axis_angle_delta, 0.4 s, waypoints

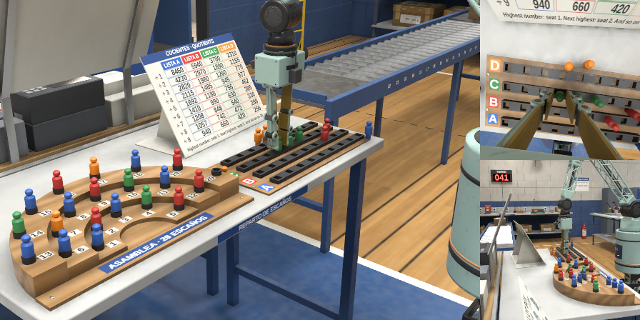R 625 103 891, -1 0 -100, 0 -100 0, 34. Base. Camera -308 1374 1487, 59 -71 -39, -76 -64 0

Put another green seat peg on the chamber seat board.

position: 0.0 0.0 0.1; rotation: -0.09 -1.00 -0.01 0.3; gripper: 1.5
base: 0.0 0.0 0.0
